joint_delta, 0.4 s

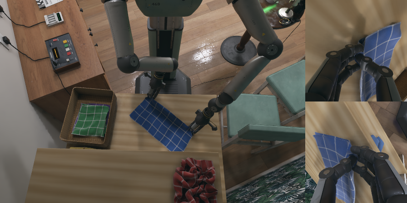R joints 59 -6 -134 91 -83 -51 64, 331 -87 775, 42 -29 -86, -71 49 -51, 0, tips 0 -8 144, 23 -2 145, 0 8 148, -23 -4 145. L joints 59 40 -109 80 -18 -8 -110, 547 166 776, 31 -38 -87, 55 -68 49, 0, tips 0 8 145, 23 5 144, 0 -8 149, -23 5 144. Torso joints 882. Base. Camera 874 -39 2008, -38 -3 -93, -1 100 -3

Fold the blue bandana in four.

R479483495475501496502501t500509496i500500500m500489496r500499499 L488509495500517502489500t500489495i500500500m500513495r500500500 B500500500
